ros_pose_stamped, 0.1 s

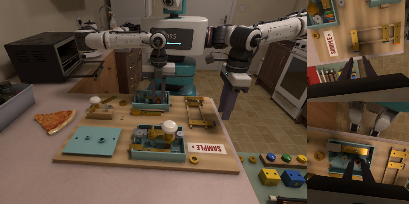R 350 -19 947, 0 0 -100, -14 99 0, 26. L 444 243 980, 0 0 -100, -99 -14 0, 37. Base. Camera 968 95 1331, -83 -18 -53, -22 98 0
right_pose: {position: {x: 0.3496, y: -0.0186, z: 0.9474}, orientation: {x: 0.072, y: -0.997, z: -0.001, w: 0.001}}
right_gripper: {position: 0.0257}
left_pose: {position: {x: 0.4438, y: 0.2430, z: 0.9799}, orientation: {x: -0.754, y: 0.657, z: -0.001, w: 0.002}}
left_gripper: {position: 0.0370}
base: {forward: 0.0000, left: 0.0000, turn_left: 0.000}

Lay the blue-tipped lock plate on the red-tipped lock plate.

right_pose: {position: {x: 0.3496, y: -0.0186, z: 0.9544}, orientation: {x: 0.072, y: -0.997, z: -0.001, w: 0.001}}
left_pose: {position: {x: 0.4453, y: 0.2367, z: 0.9818}, orientation: {x: -0.754, y: 0.657, z: -0.001, w: 0.002}}
base: {forward: 0.0000, left: 0.0001, turn_left: 0.000}
